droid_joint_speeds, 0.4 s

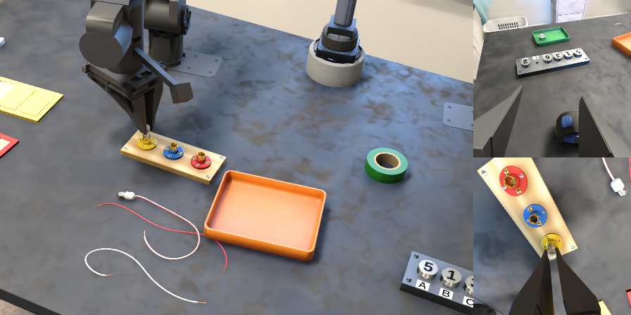R joints 5 -5 126 59 91 120, 313 -243 48, 0 -1 -100, 90 -43 0, 11. L joints -54 -28 164 20 27 105, 297 334 105, 83 -37 -42, -48 -86 -19, 75. Camera 1079 53 705, -74 -15 -66, -25 97 6

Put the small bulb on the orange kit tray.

[0.00, 0.00, 0.00, 0.00, 0.00, 0.00, 0.91, 0.00, 0.00, 0.00, 0.00, 0.00, 0.00, 0.00]
